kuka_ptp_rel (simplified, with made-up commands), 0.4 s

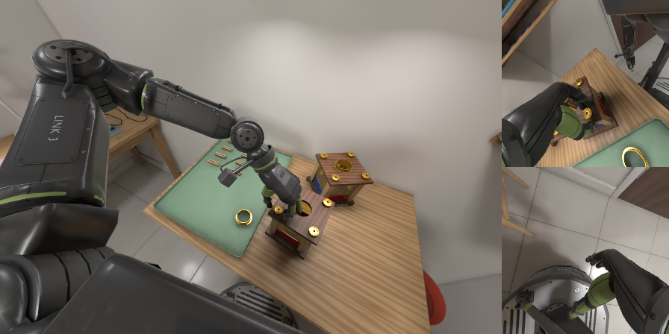R joints -35 14 -4 41 -93 9 -133, -63 -311 445, 37 52 -77, -37 -67 -64, 96, tips 15 -12 123, 21 106 124, 4 106 125, -13 107 122, -28 104 102. L joints 114 36 -118 121 124 -37 -38, 323 28 1016, -1 1 -100, 21 98 1, 31, tips 15 -24 124, 24 -70 125, 7 -70 125, -10 -40 66, -21 -39 59. Torso joints 456. Base. Head 19 48. Camera 94 26 1424, 63 22 -74, 32 -95 0

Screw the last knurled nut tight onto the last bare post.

R: PTP_REL {A1 0.03, A2 -0.04, A3 0.04, A4 -0.05, A5 0.11, A6 -0.02, A7 -0.18}
L: PTP_REL {A1 13.16, A2 -5.41, A3 -14.33, A4 6.81, A5 -12.28, A6 17.45, A7 28.47}
L: GRIP(31.7)
